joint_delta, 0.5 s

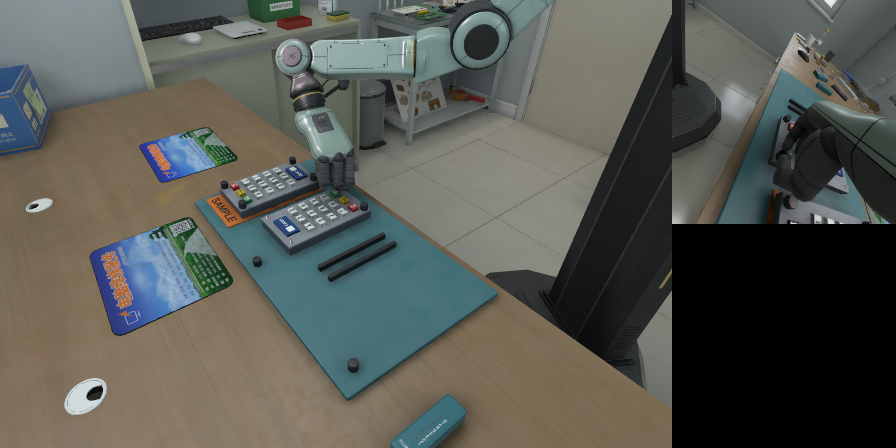R joints 13 34 53 32 -108 -119, 600 -30 41, -1 1 -100, -35 94 1, 0, tips 22 42 129, 24 70 131, 8 52 89, -13 49 79. Torso joints 670. Base. Camera 656 705 522, -6 -78 -62, -100 9 -2

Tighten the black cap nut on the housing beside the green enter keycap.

R542334768552681917500t502505497i501493497m500499492r500500494 B500500500
